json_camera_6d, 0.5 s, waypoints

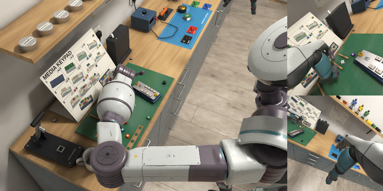R 480 -442 1279, -1 64 77, -86 -40 32, 119, tips 21 -14 152, 30 130 154, 6 130 155. L -137 -43 1371, -3 61 80, 52 69 -51, 11, tips 24 -36 133, 26 -80 135, 9 -54 92. Camera 1097, 1 -64 -77
{"right": {"position": [0.480, -0.442, 1.279], "rotation": [-0.513, 0.653, -0.556, -0.858, -0.400, 0.322], "gripper": 0.119, "thumb": [0.021, -0.014, 0.152], "index": [0.030, 0.130, 0.154], "middle": [0.006, 0.130, 0.155]}, "left": {"position": [-0.137, -0.043, 1.371], "rotation": [0.856, -0.395, 0.333, 0.516, 0.691, -0.506], "gripper": 0.011, "thumb": [0.024, -0.036, 0.133], "index": [0.026, -0.080, 0.135], "middle": [0.009, -0.054, 0.092]}}

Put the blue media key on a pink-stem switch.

{"right": {"position": [0.480, -0.443, 1.279], "rotation": [-0.511, 0.656, -0.556, -0.860, -0.396, 0.323], "gripper": 0.119, "thumb": [0.021, -0.014, 0.152], "index": [0.030, 0.130, 0.154], "middle": [0.006, 0.130, 0.155]}, "left": {"position": [-0.188, -0.010, 1.387], "rotation": [0.596, -0.613, 0.519, 0.798, 0.520, -0.303], "gripper": 0.011, "thumb": [0.024, -0.036, 0.134], "index": [0.026, -0.080, 0.135], "middle": [0.009, -0.054, 0.093]}}
